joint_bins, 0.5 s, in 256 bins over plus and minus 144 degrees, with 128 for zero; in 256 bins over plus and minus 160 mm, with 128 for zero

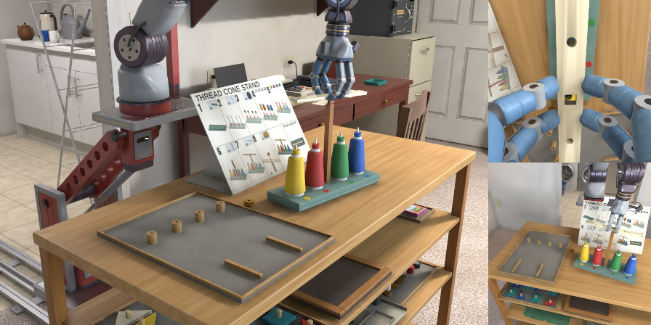R joints -15 35 87 -4 61 24, 791 140 279, -4 -7 -100, 99 -13 -3, 18, tips 18 -16 145, 18 18 145, -18 17 146, -18 -17 146. Torso joints 535. Base. Camera 1521 -1093 564, -61 73 -32, 77 64 0

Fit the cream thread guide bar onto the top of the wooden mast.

127 132 122 127 135 129 6 128 128 128 128 129 130 128 128 128 128 128 128 128 128 128 128
